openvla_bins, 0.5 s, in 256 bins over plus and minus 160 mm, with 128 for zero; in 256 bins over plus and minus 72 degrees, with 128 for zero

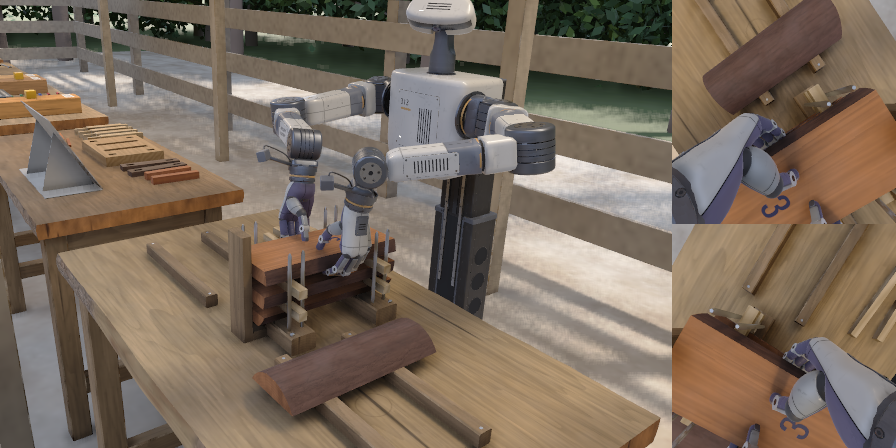R -81 40 1376, 27 87 -42, -47 50 73, 37, tips 15 24 124, 22 79 125, 4 72 126, -13 73 121, -28 82 109. L -23 69 1302, -58 44 69, -33 -90 30, 37, tips 16 -23 124, 21 -78 125, 4 -72 125, -12 -72 122, -28 -79 109. Base. Camera 688, 3 -93 -35

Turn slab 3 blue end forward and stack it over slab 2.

125 129 131 128 128 128 62 129 106 135 128 140 130 127 135 131 128 130 129 128 129 128 130 131 125 128 128 128 62 132 149 136 128 116 130 128 121 131 128 125 129 127 125 128 128 128 128
